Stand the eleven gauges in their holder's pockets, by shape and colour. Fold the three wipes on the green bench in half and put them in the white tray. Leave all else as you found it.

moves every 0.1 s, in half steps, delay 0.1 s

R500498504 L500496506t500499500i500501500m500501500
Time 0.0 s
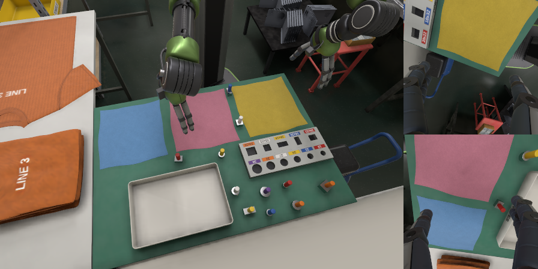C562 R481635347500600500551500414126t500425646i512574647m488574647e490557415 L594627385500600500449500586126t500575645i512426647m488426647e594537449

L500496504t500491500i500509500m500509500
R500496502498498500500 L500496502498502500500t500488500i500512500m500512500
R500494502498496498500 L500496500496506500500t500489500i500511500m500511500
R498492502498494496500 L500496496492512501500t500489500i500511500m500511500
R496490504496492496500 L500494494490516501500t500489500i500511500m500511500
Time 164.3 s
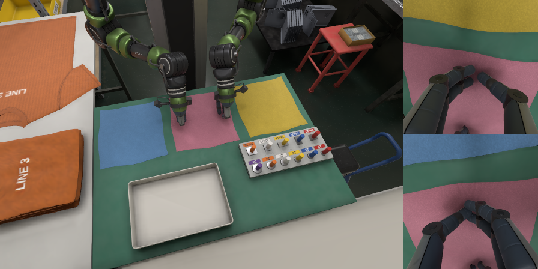C562 R480669360500600502484498599000t500494644i512498645m488498645e410620429 L522669369500600502523502403003t500519646i512499646m488499647e551619465

Lt500495500
Lt500494500
Lt500494500
Lt500494499
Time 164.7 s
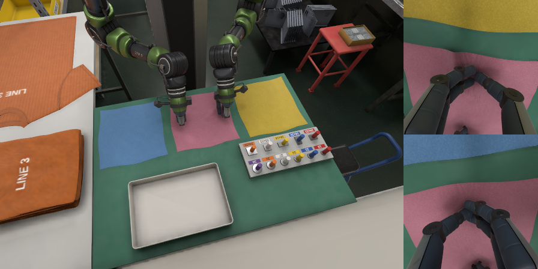C562 R480669361500600502484498599000t500495643i512498645m488497645e410620429 L522669369500600502523502403000t500513646i512500646m488500647e551619465

Lt500494499
Lt500494499
hold
Lt500494500
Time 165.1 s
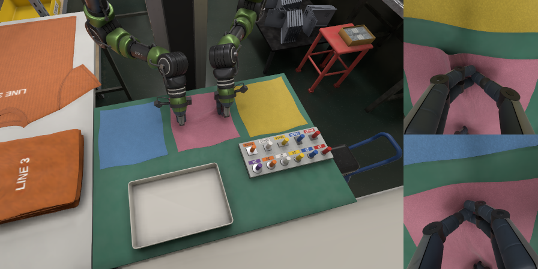C562 R480669360500600502484498599000t500495643i512498645m488497645e410620429 L522669369500600502523502403000t500509646i512499647m488499647e551619465

Lt500494500
Lt500493500
Lt500493497i500505498m500505498
Lt500484491i500512494m500512494
Lt500477485i500518490m500518490
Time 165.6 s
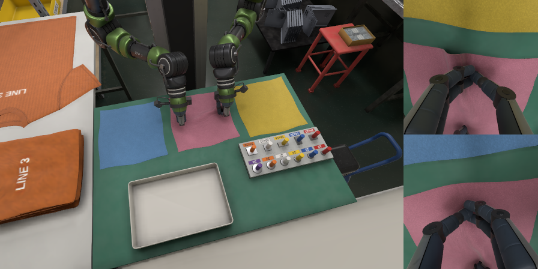C562 R480669360500600502484498599000t500495643i512498645m488497645e410620429 L522669369500600502523502403000t500507647i512499647m488499647e551619465

Lt500476485i500519489m500519489
Li500518490m500518490
hold
Lt500479488
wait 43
R500494500t500512493i500492495m500492495 Lt500484490i500512493m500512493
R500490500t500488501i500517502m500517502 Lt500501497i500496498m500496498
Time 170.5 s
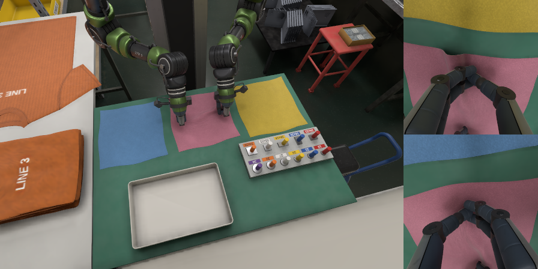C562 R480669361500600502484498599000t500495643i512498645m488497645e410620429 L522669369500600502523502403000t500503644i512501646m488501646e551619465

R500490500t500464503i500537503m500537503 Lt500517501i500479501m500483501
Rt500458502i500549501m500549501 Lt500521502i500482501m500479501
Rt500467501 Lt500520502i500479501
Li500488500m500486500
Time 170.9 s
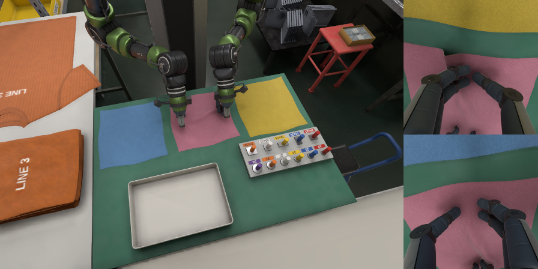C562 R480668360500600502484498599057t500461646i512535648m488535648e410620429 L522669369500600502523502403017t500519645i512485646m488485646e551619465

Lt500507500i500492500m500492500
Lt500503500
Rt500499500 Lt500501500
Lm500498500
